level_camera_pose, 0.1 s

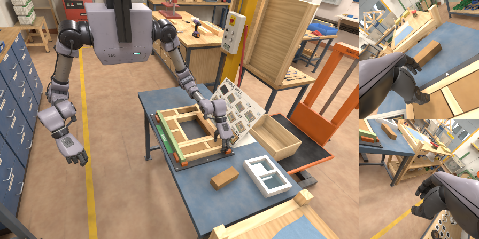R -387 733 565, 0 100 0, 80 0 -60, 29, tips 15 25 124, 22 69 126, 5 68 125, -11 40 66, -27 38 60. L 289 806 772, 0 100 0, -42 0 91, 64, tips 15 -7 124, 24 -86 126, 5 -86 125, -11 -40 66, -27 -38 59. Base. Camera 894, 5 64 77, 100 -8 0
R403683391500600500580500440029t500500500i500500500m500500500r500500500l500500500 L572701443500600500458500591064t500500500i500500500m500500500r500500500l500500500 B500500500

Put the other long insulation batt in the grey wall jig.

Ri500501500 L573701430500600500454500589064
